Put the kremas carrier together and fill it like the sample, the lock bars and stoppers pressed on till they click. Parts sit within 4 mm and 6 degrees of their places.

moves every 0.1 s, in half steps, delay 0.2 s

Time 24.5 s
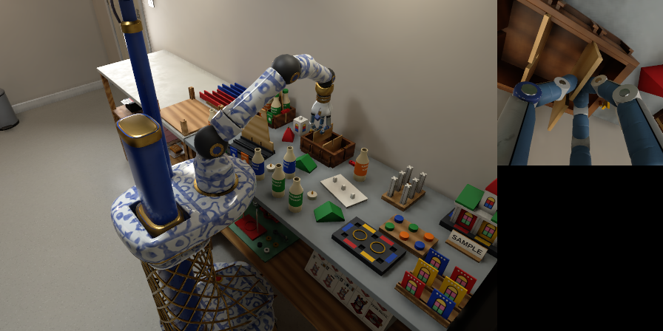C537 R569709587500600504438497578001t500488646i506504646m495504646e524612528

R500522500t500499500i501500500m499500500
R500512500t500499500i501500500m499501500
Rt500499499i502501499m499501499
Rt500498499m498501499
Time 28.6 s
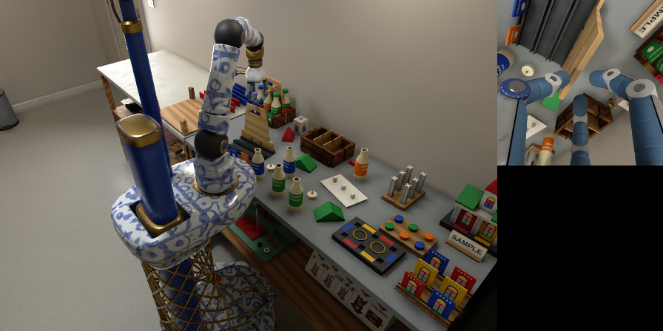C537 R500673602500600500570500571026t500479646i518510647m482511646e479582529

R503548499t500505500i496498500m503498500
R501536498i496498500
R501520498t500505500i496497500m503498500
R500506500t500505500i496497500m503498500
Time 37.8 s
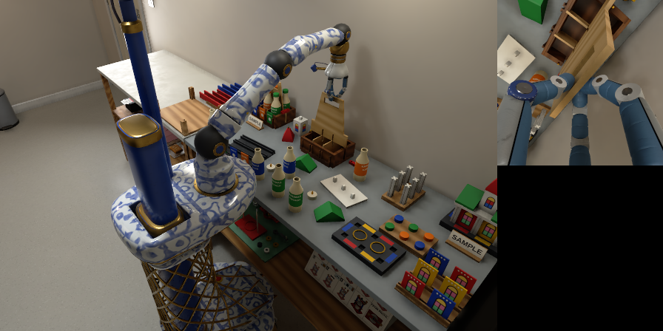C537 R580666584500600496573503568003t500485646i506504644m494503647e517610535

hold
hold
R499500497
R499504497500502500500
R498506499
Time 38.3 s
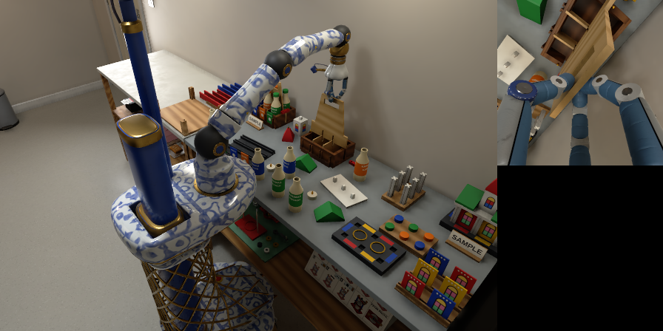C537 R580666584500600496573503568003t500485646i506504644m494503647e517610535

R500508500498502499500
R500510500
R500510500
R498508499
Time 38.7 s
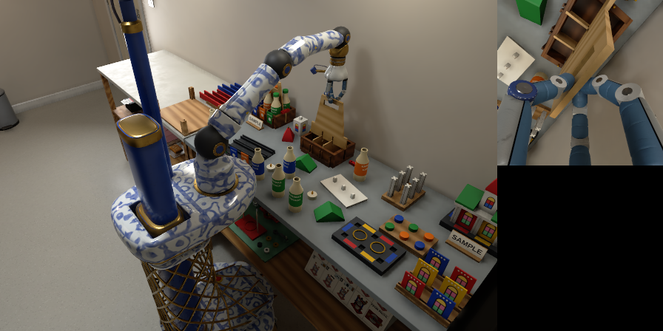C537 R580668584500600496574503567003t500485646i506504644m494503647e517610535

R499510497
R500510500
R500508500
R500508500
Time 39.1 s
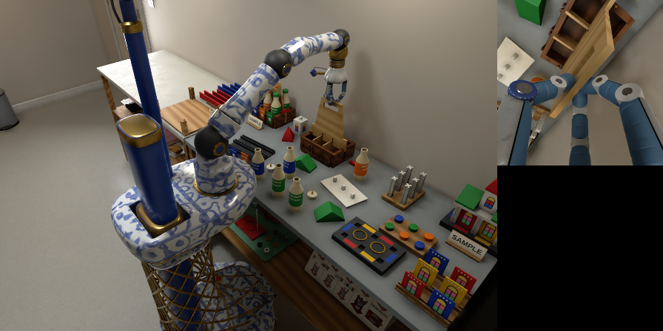C537 R580671583500600496574503567003t500485646i506504644m494503647e517610535

R501510498
R501510498
R500510500
R499512502
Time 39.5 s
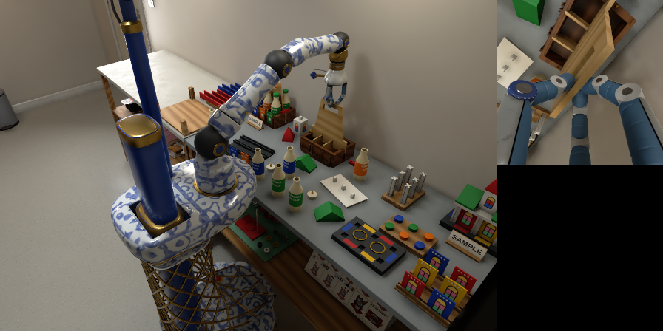C537 R580673583500600496574503567003t500485646i506504643m494503647e517610535

R500498500
hold
hold
hold
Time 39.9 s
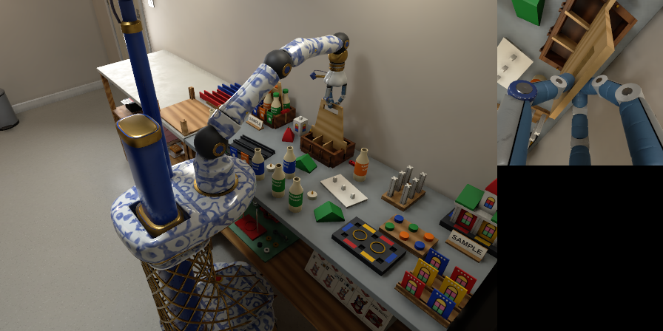C537 R580673583500600496574503567003t500485646i506504643m494503647e517610535

hold
hold
R501500503
R505502504
hold
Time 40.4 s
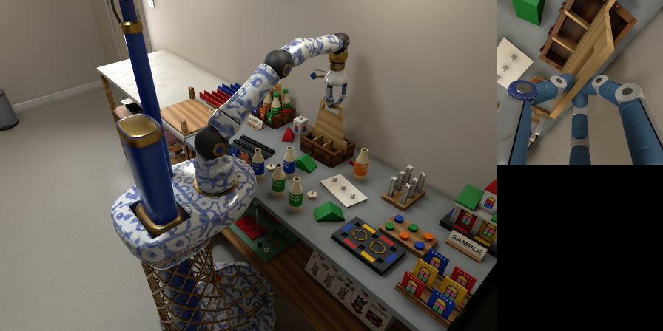C537 R580673584500600496574503567003t500485646i505504643m494503647e517610535

hold
hold
R495502496
R490502493
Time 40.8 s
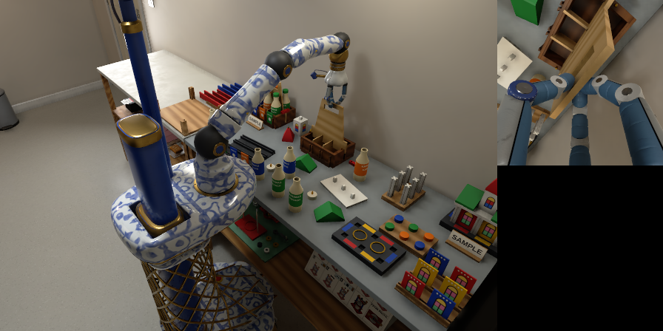C537 R580673584500600496574503567003t500485646i505504643m494503647e517611536

R492502494
hold
hold
R504502502
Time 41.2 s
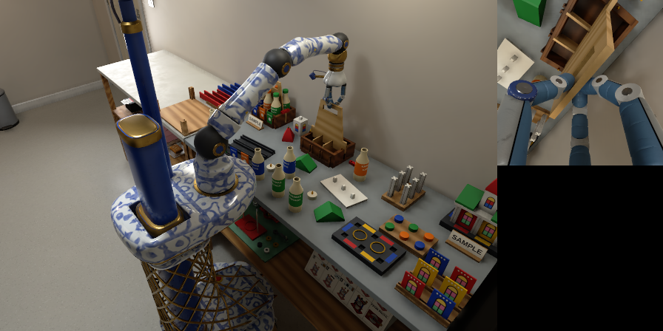C537 R579673583500600496574503567003t500485646i505504643m494503647e516608534

R505504504
hold
hold
hold
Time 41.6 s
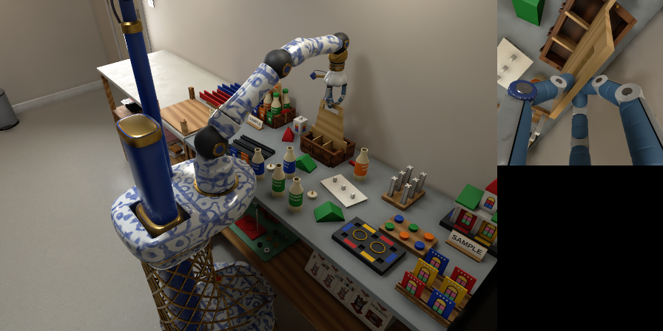C537 R580673583500600496574503567003t500485646i505504643m494503647e517609535

R501506503
R501510503
R498514504
R500500500
Rt501515492i496490495
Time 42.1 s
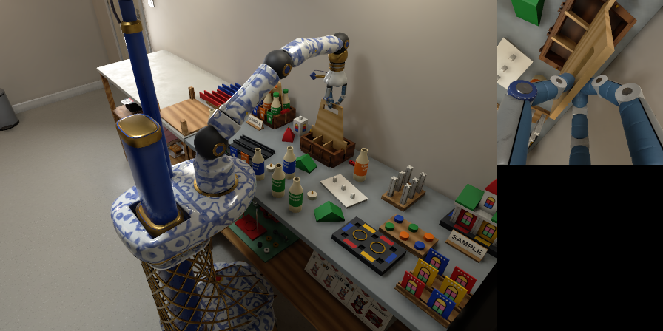C537 R579673584500600496574503567003t500485646i505503643m493503647e517610535

hold
hold
hold
hold
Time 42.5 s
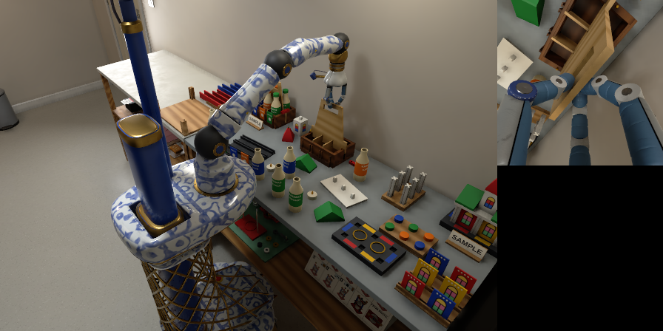C537 R580673584500600496574503567003t500485646i505504643m493503647e517610535

R504500502
R507500503
hold
hold
hold
